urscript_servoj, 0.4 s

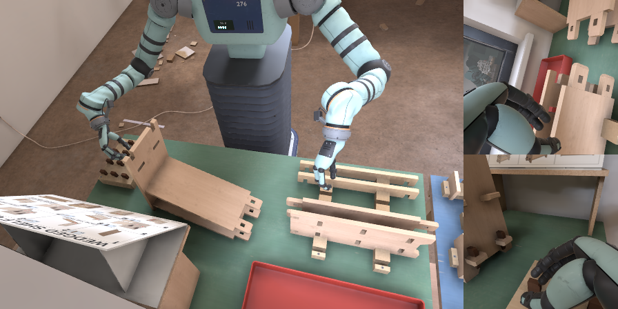R joints 15 34 15 91 97 -83 32, 500 -334 891, 2 70 -71, 100 -3 0, 19, tips 12 23 105, 18 55 105, 3 56 105. L joints 34 49 -8 103 68 -91 19, 567 342 981, 21 29 -94, -89 45 -6, 20, tips 12 -23 104, 18 -56 106, 4 -56 105. Torso joints 266. Base. Camera 991 298 1692, -53 -26 -81, -23 96 -15
servoj([0.2582, 0.5937, 0.2660, 1.5959, 1.6925, -1.4481, 0.5660]) # right
rq_move(193) # right
set_thumb([0.012, 0.023, 0.105]) # right
set_index([0.018, 0.055, 0.105]) # right
set_middle([0.003, 0.056, 0.105]) # right
servoj([0.5959, 0.8466, -0.1320, 1.7944, 1.1781, -1.5937, 0.3303]) # left
rq_move(193) # left
set_thumb([0.012, -0.023, 0.104]) # left
set_index([0.018, -0.056, 0.106]) # left
set_middle([0.004, -0.056, 0.105]) # left
set_torso([0.266])
set_base([0.000, 0.000, 0.0000])

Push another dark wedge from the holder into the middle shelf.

servoj([0.2577, 0.5938, 0.2663, 1.5964, 1.6934, -1.4482, 0.5659]) # right
set_thumb([0.013, 0.024, 0.104]) # right
set_index([0.017, 0.055, 0.105]) # right
servoj([0.7267, 0.8316, -0.1054, 1.6259, 1.2906, -1.7598, 0.6976]) # left
rq_move(192) # left
set_thumb([0.013, -0.023, 0.105]) # left
set_index([0.018, -0.055, 0.105]) # left
set_middle([0.003, -0.055, 0.104]) # left
